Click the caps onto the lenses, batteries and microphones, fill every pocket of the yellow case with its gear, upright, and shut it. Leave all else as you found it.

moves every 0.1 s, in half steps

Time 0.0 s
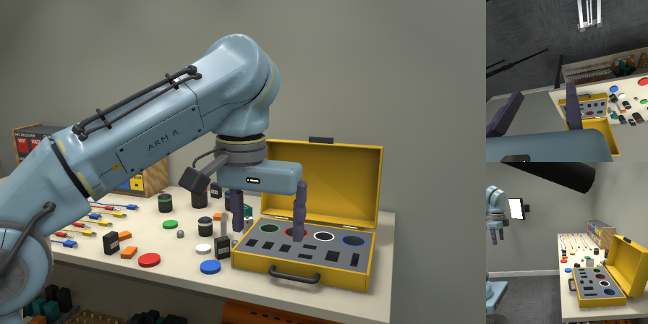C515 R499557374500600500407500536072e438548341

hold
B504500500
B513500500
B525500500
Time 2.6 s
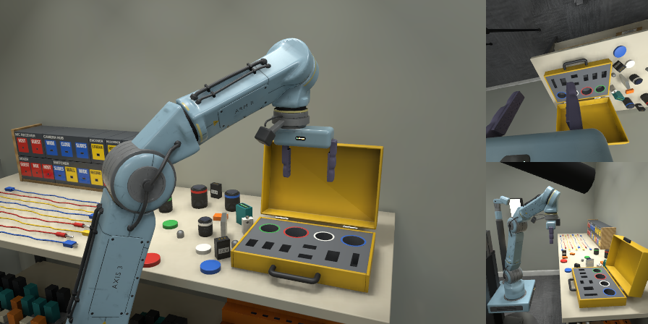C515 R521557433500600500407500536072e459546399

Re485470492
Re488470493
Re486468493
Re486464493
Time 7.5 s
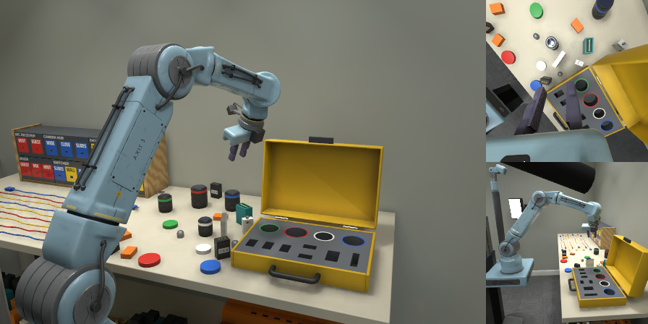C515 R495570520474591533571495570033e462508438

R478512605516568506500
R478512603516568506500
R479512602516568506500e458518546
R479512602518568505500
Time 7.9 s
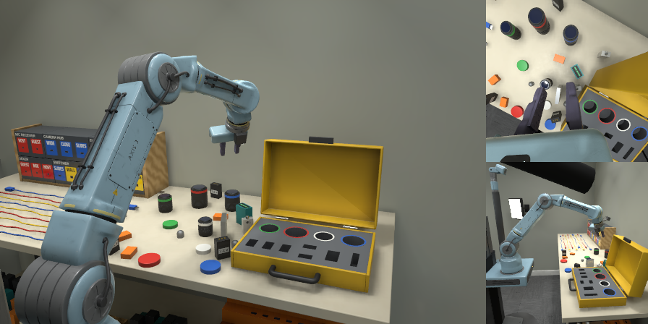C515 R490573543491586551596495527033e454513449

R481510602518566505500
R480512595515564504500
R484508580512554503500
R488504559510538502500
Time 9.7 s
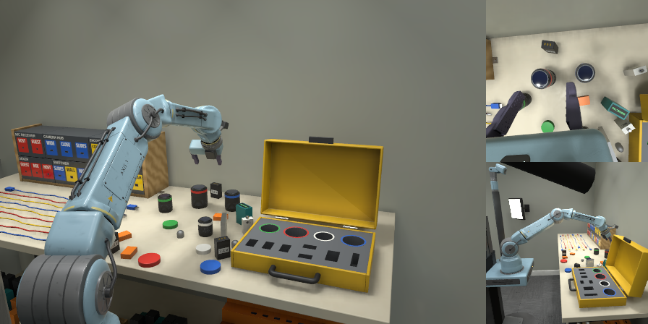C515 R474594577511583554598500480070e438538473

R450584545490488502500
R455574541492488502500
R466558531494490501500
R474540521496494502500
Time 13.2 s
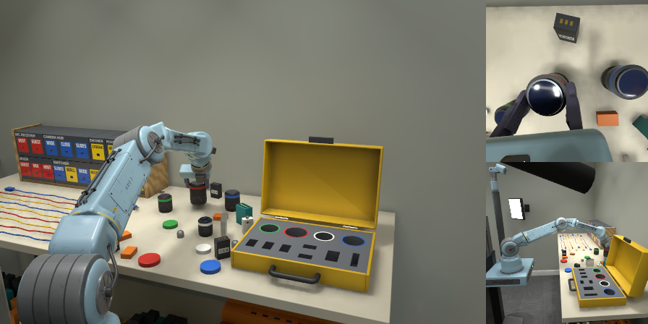C515 R463615582505586550599500489058e436555481

R480486443
R478490433498502501500
R473496422
R469496411
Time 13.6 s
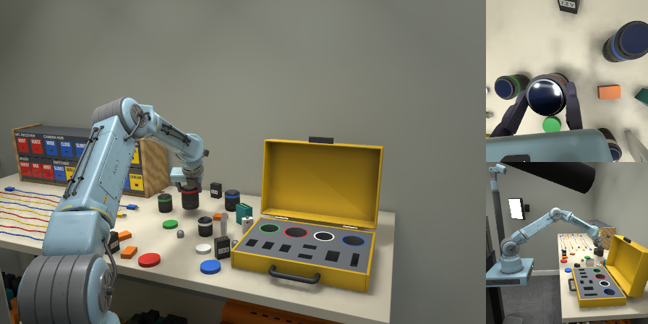C515 R457613566506587550599500488058e429537473

R467496401
R463498393
R462498390e502422433
R460498391
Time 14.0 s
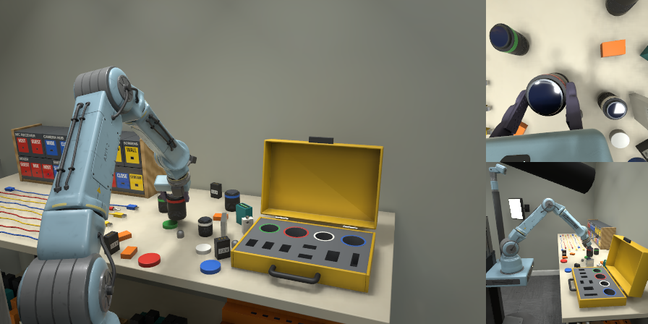C515 R449613543506587550599500489058e427519460

R460498391
R462498394
R467502401
R473510418
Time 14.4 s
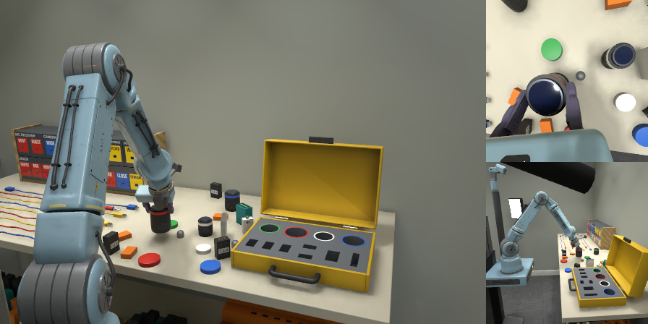C515 R441613521506587550599500489058e429507446

R482524451
R492528479
R498518496
R499502498501500502500
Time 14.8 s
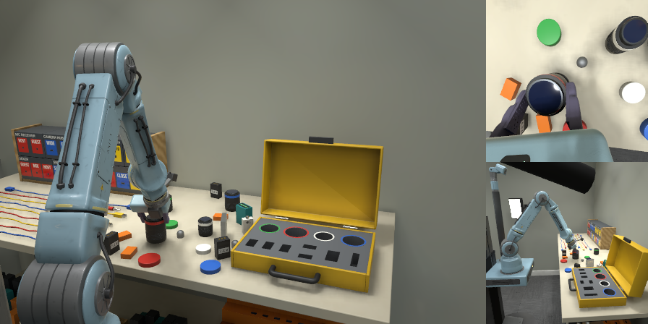C515 R439618516506587549599500489058e434507445

hold
hold
R498500501
R500504500
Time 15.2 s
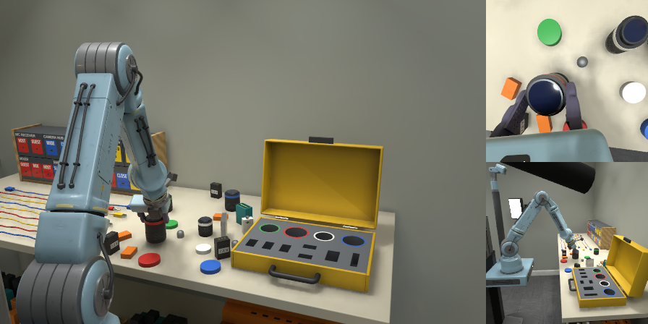C515 R439618516505587550599500489058e435506445

R500508500
R500510500
R500510500
R500510500
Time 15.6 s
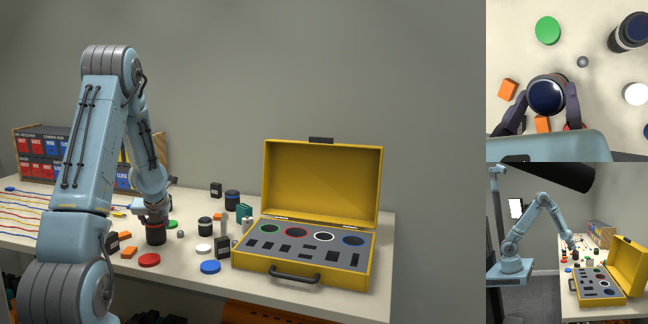C515 R439620517505586550599500489058e437508446

R500508500
R500498500
hold
hold
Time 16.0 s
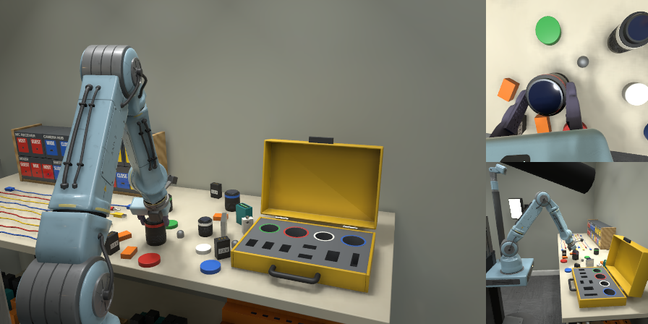C515 R439620516505587550599500489058e437508446

hold
hold
hold
R501500497500500500510
hold
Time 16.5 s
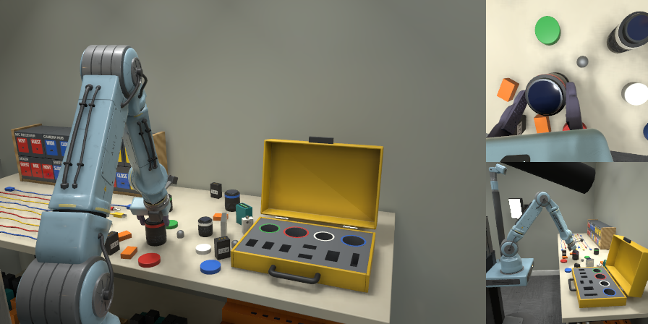C515 R439620516506587550599500489066e437508446

hold
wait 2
R503498501
R504486500
R503468501
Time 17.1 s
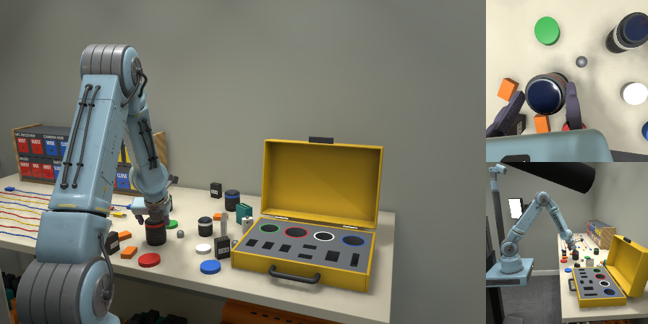C515 R440619516505587550599500488068e436507446

R500462487
R502470466496500500500
R507496439490502502500
R504530419486500502500
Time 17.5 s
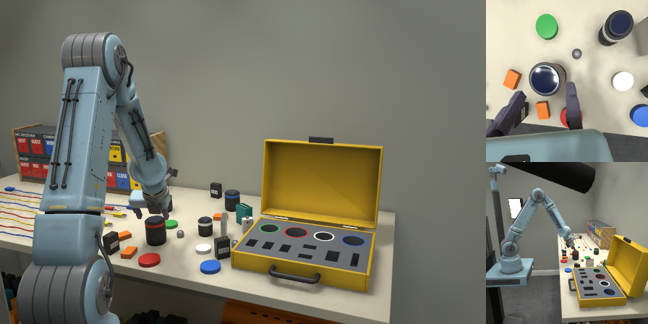C515 R440613509505588547599501488068e433502439

R508550408484500503500
R508552413486500502500
R506542427487500501500
R504532447489500501500
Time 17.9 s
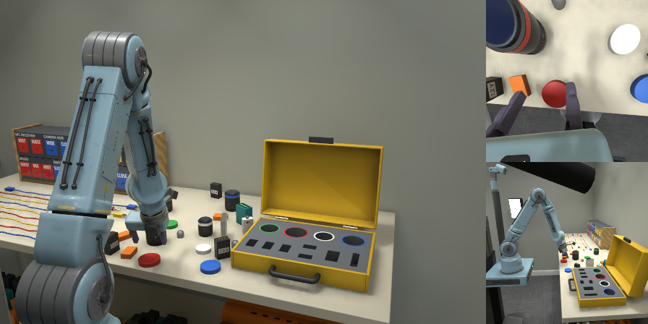C515 R442623491504593537599501488068e442502438

R501520469494500501500
R500508487
hold
hold
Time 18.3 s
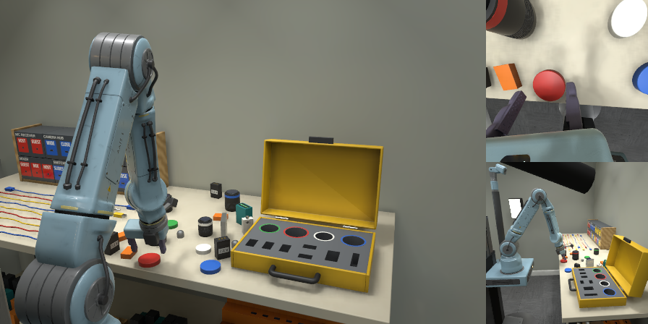C515 R442626487503594535599501488068e445503438

hold
hold
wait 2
R500502500
R500506500
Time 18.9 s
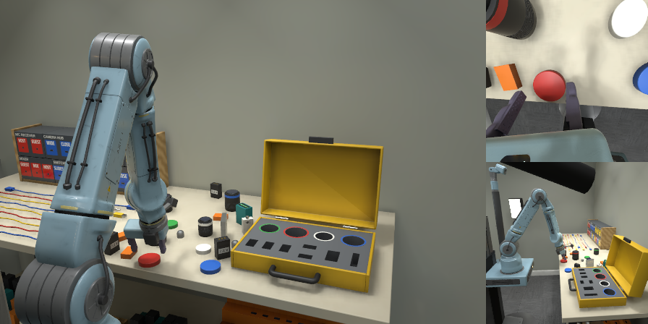C515 R442626487503594535599501488068e445503438

R500510500
R500512500
R500512500
R499510503
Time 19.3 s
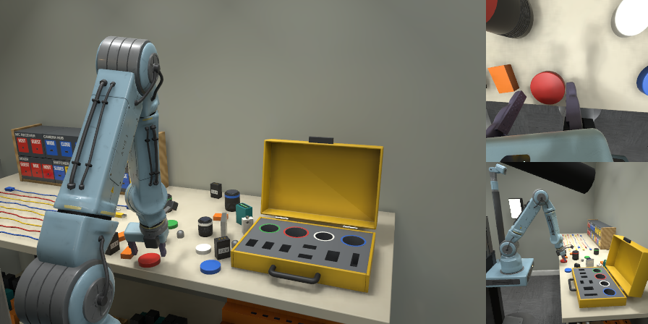C515 R442628487504594535599501488068e447505440

R499510503
R500510500
R502510499
R500510500
